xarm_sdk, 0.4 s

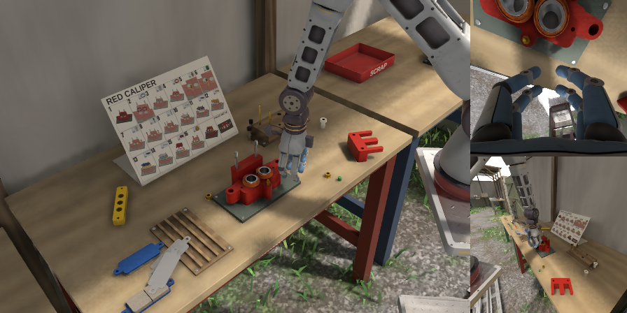R 619 -130 924, 1 0 -100, -32 -95 0, 22, tips 18 -19 146, 18 19 147, -18 19 146, -18 -19 147. Base. Camera 626 873 1752, 12 -78 -61, -99 -12 -5
arm.set_servo_cartesian([618.5, -130.4, 924.0, -179.9, -0.6, -18.5])
arm.set_gripper_position(151)
arm.move_thumb(18.1, -19.1, 146.3)
arm.move_index(18.4, 19.3, 146.6)
arm.move_middle(-18.4, 19.3, 146.4)
arm.move_ring(-18.4, -19.1, 146.8)
base.move(0.0, 0.0, 0.0)

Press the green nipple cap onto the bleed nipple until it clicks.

arm.set_servo_cartesian([566.4, -156.1, 904.5, -180.5, -0.3, 24.9])
arm.set_gripper_position(150)
arm.move_thumb(18.0, -19.2, 146.2)
arm.move_index(18.4, 19.1, 146.6)
arm.move_middle(-18.4, 18.7, 146.8)
arm.move_ring(-18.4, -19.2, 146.8)
